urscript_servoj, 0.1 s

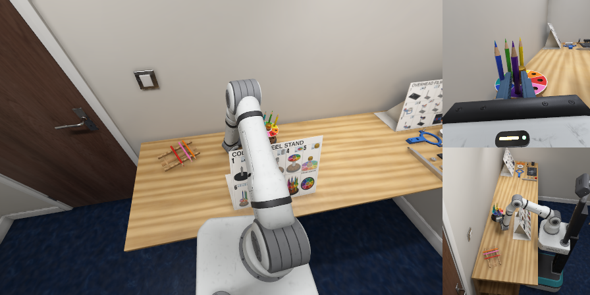R joints -7 61 109 -114 86 -9, 644 -128 132, 53 -85 1, -85 -53 0, 17. Torso joints 559. Base. Camera -1 145 784, 62 -4 -78, -7 -100 0
servoj([-0.1308, 1.0686, 1.8976, -1.9913, 1.5060, -0.1584])
rq_move(216)
set_torso([0.559])
set_base([0.000, 0.000, 0.0000])

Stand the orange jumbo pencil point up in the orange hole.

sync()
